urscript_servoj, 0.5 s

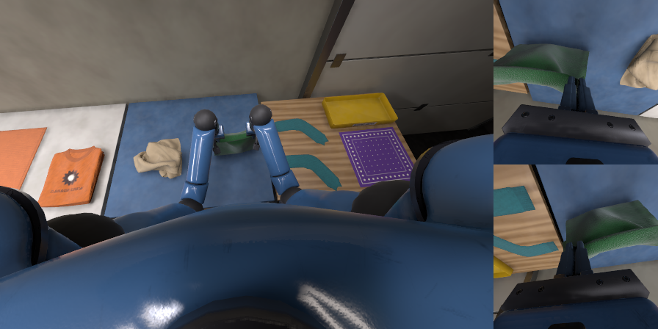R joints -18 10 110 -5 -105 16, 516 -93 1061, 27 0 -96, 0 100 0, 7. L joints -18 10 110 -5 -105 16, 514 94 1061, 27 0 -96, 0 100 0, 8. Torso joints 834. Base. Head -6 67. Camera 88 -6 1735, 38 -4 -92, -11 -99 0
servoj([-0.3164, 0.1819, 1.9191, -0.0863, -1.8373, 0.2789]) # right
rq_move(235) # right
servoj([-0.3113, 0.1776, 1.9246, -0.0821, -1.8412, 0.2814]) # left
rq_move(235) # left
set_torso([0.834])
set_base([0.000, 0.000, 0.0000])
set_head([-0.1057, 1.1737])

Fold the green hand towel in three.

servoj([-0.2863, 0.3397, 1.8254, -0.0984, -1.8501, 0.2436]) # right
rq_move(242) # right
servoj([-0.2794, 0.3366, 1.8276, -0.0906, -1.8473, 0.2437]) # left
rq_move(243) # left
